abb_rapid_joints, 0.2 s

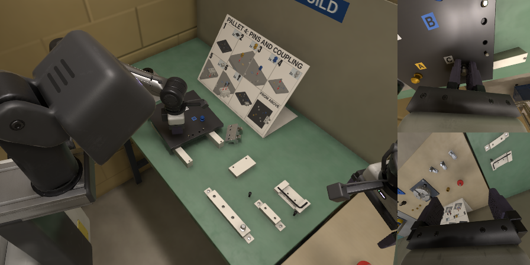R joints 107 12 -93 62 -75 99 -130, 624 -55 345, 0 0 -100, 0 100 0, 94. L joints 19 88 -38 116 79 -75 -161, 363 485 62, 0 0 -100, -17 -99 0, 15. Torso joints 374. Base. Camera 258 -191 847, 17 62 -77, 96 -27 0
T_ROB_R: MoveAbsJ [107.3,12.2,-92.7,61.9,-75.4,98.8,-129.5], vmax, fine, tool0;
T_ROB_R: g_MoveTo 94.0;
T_ROB_L: MoveAbsJ [19.4,87.7,-38.0,116.2,79.5,-74.6,-160.7], vmax, fine, tool0;
T_ROB_L: g_MoveTo 15.2;
Set_torso [373.6];
Set_base [0.0,0.0,0.0];

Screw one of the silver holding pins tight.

T_ROB_L: MoveAbsJ [19.4,87.7,-38.0,116.2,79.5,-74.6,-160.3], vmax, fine, tool0;
T_ROB_L: g_MoveTo 30.5;
Set_base [0.0,-0.2,0.0];
